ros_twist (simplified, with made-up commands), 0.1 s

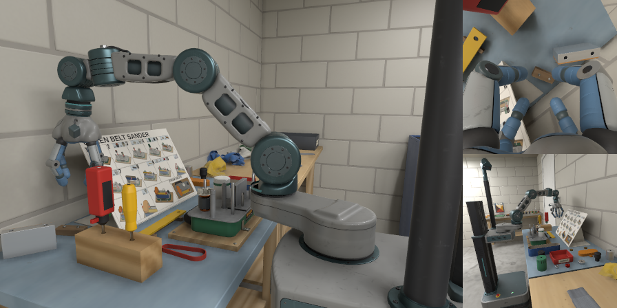R 699 60 181, 13 1 -99, 99 -4 12, 57, tips 0 -38 157, 38 0 157, 0 38 157, -38 0 157. Base. Camera 61 627 370, 35 -92 -17, -94 -35 1

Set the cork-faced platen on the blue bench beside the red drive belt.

twist: {linear: {x: 0.126, y: 0.138, z: -0.009}, angular: {x: 0.01, y: -0.08, z: 0.31}}
gripper: {position: 0.057}
thumb: {thumb_x: 0.000, thumb_y: 0.000, thumb_z: 0.000}
index: {index_x: 0.000, index_y: 0.000, index_z: 0.000}
middle: {middle_x: 0.000, middle_y: 0.000, middle_z: 0.000}
ring: {ring_x: 0.000, ring_y: 0.000, ring_z: 0.000}
cmd_vel: {linear: {x: 0.000, y: 0.000}, angular: {z: 0.00}}
